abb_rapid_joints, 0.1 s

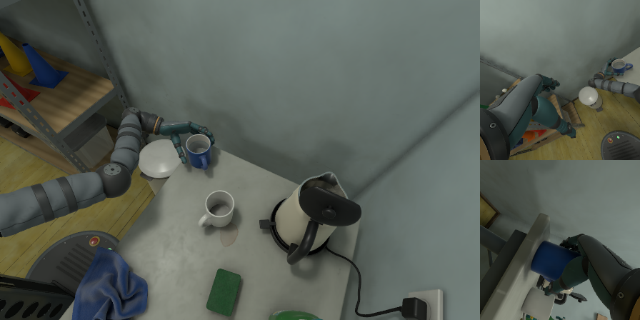R joints 66 27 -80 64 2 -103 30, 540 -355 55, -32 -87 -38, 94 -34 -1, 96, tips 15 -9 124, 21 102 125, 4 103 125, -12 103 122, -28 102 104. L joints 160 -2 -90 55 118 -107 61, 318 -63 501, 0 0 -100, -100 0 0, 96, tips 15 12 123, 21 -106 124, 4 -106 125, -13 -107 122, -28 -104 102. Torso joints 599. Camera 174 -644 707, 51 19 -84, 44 -89 7
T_ROB_R: MoveAbsJ [65.6,27.1,-80.5,64.4,2.4,-103.4,30.0], vmax, fine, tool0;
T_ROB_R: g_MoveTo 96.0;
T_ROB_R: Set_thumb [15.2,-8.8,124.1];
T_ROB_R: Set_index [21.0,102.1,125.1];
T_ROB_R: Set_middle [4.0,103.0,125.3];
T_ROB_R: Set_ring [-12.4,102.6,121.7];
T_ROB_R: Set_little [-27.9,101.6,103.8];
T_ROB_L: MoveAbsJ [159.5,-1.9,-90.0,55.1,118.1,-107.0,61.2], vmax, fine, tool0;
T_ROB_L: g_MoveTo 96.0;
T_ROB_L: Set_thumb [15.0,12.0,123.1];
T_ROB_L: Set_index [21.1,-105.6,124.2];
T_ROB_L: Set_middle [4.0,-106.2,125.3];
T_ROB_L: Set_ring [-12.5,-106.9,121.5];
T_ROB_L: Set_little [-28.2,-104.4,102.2];
Set_torso [599.2];

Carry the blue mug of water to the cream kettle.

T_ROB_R: g_MoveTo 93.5;
T_ROB_R: Set_thumb [15.2,-6.6,124.1];
T_ROB_R: Set_index [21.0,100.1,125.1];
T_ROB_R: Set_middle [4.0,100.9,125.3];
T_ROB_R: Set_ring [-12.5,102.3,121.7];
T_ROB_R: Set_little [-27.7,99.3,105.0];
